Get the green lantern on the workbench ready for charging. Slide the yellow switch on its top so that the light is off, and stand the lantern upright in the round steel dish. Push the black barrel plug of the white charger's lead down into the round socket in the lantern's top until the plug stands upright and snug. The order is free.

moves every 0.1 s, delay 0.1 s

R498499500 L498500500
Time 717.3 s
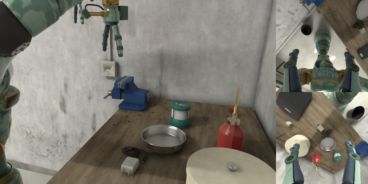C519 R480521384500600500450500587083t500451596i500549597e439507346 L440506466500600500549500413083t500550596i500451597e381484479

hold
L498499501
R498499501
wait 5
R499500501501500500500
R501501506505501500500
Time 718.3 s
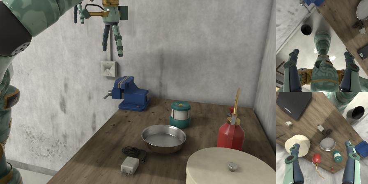C519 R480521384500600500450500587083t500450596i500549597e439507346 L440506466500600500549500413083t500550596i500451597e381484479

R503502512510501501500e508508502
R505504517515501502500
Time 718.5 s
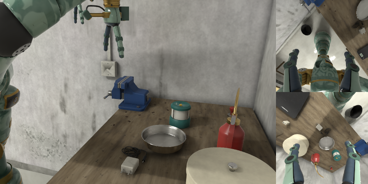C519 R481521387499600508451493587083t500450596i500549597e441509346 L440506466500600500549500413083t500550596i500451597e381484479

R507506520518502502500
R507506521519502502500
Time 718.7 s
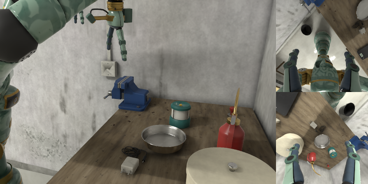C519 R483523391497598521453480586083t500450596i500549597e442511346 L440506466500600500549500413083t500550596i500451597e381484479

R507506521519502502500
R507505521519503502500
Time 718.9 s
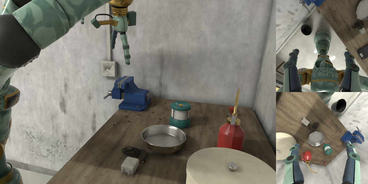C519 R485524396496594535454467583083t500450596i500549597e443513345 L440506466500600500549500413083t500550596i500451597e381484479

R508505521519504503500
R507505520518504504500
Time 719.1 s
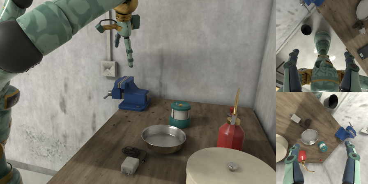C519 R487525401494588548458454578083t500450596i500549597e445515345 L440506466500600500549500413083t500550596i500451597e381484479

R507505519518505505500
R507505519518506505500
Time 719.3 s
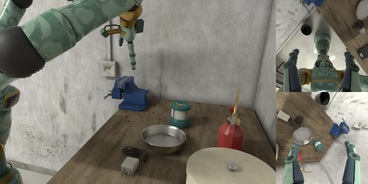C519 R488526404493582557461446574083t500450596i500549597e445516345 L440506466500600500549500413083t500550596i500451597e381484479

R507504518517506505500
R506504516515506506500
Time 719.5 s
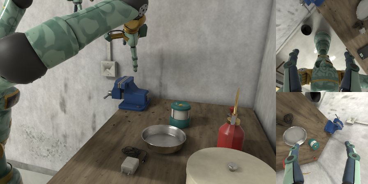C519 R491528409493571570469432566083t500450596i500549597e446520344 L440506466500600500549500413083t500550596i500451597e381484479

R505503515514506506500
R506503515514507506500
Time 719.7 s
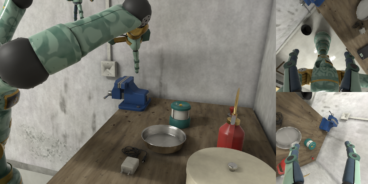C519 R492528412492565575474426562083t500450596i500549597e447521344 L440506466500600500549500413083t500550596i500451597e381484479

R506504515515507507500
R506504515515508508500
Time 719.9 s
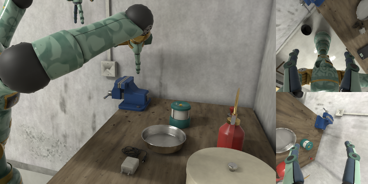C519 R494529416494554584483416552083t500450596i500549597e448524344 L440506466500600500549500413083t500550596i500451597e381484479

R507504516515509508500
R507504516514509508500
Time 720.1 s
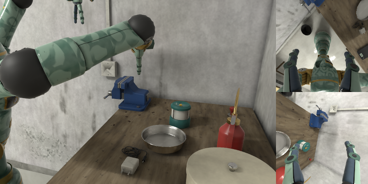C519 R496530420496543590492410543083t500450596i500549597e448526344 L440506466500600500549500413083t500550596i500451597e381484479

R507504515513509509500
R507504514513510510500e503505502
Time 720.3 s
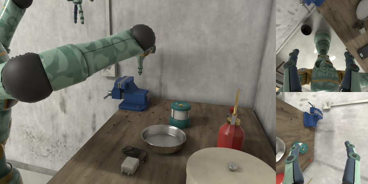C519 R498531423500534594501406534083t500450596i500549597e449528344 L440506466500600500549500413083t500550596i500451597e381484479

R507504514513510510500e503503503
R507505513512509510500e503505503
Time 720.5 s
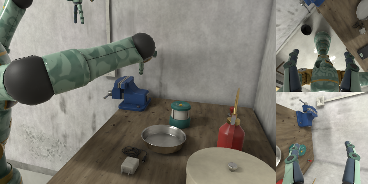C519 R500532426505525597511404524083t500450596i500549597e449529344 L440506466500600500549500413083t500550596i500451597e381484479

R507505512511509510500e505507504
R506504512510510510500
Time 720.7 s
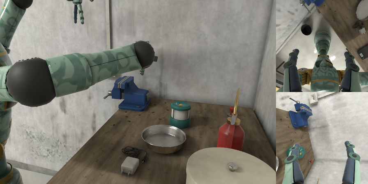C519 R502533429510518598520403515083t500450596i500549597e450530345 L440506466500600500549500413083t500550596i500451597e381484479

R506504512510510510500
R507505512510510511500
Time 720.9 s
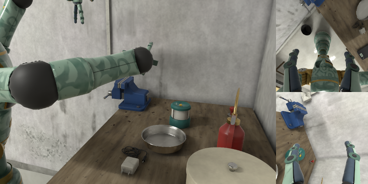C519 R504534432516511598529405506083t500450596i500549597e451532345 L440506466500600500549500413083t500550596i500451597e381484479

R507505513510511512500
R507505513509511512500
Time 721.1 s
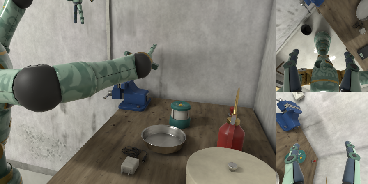C519 R506535434523506597538408496083t500450596i500549597e452533346 L440506466500600500549500413083t500550596i500451597e381484479

R507506512508511512500
R507507511508511513500
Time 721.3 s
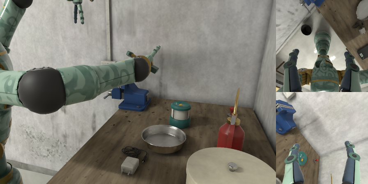C519 R508537437531503595546412487083t500450596i500549597e453535348 L440506467500600500549500413083t500550596i500451597e381484479

R507507512508512513500
R508507512507512513500
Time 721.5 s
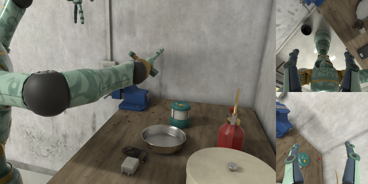C519 R510539439539501592553418478083t500450596i500549597e454537349 L440506466500600500549500413083t500550596i500451597e381484479

R507507511507511514500
R506506510506510513500
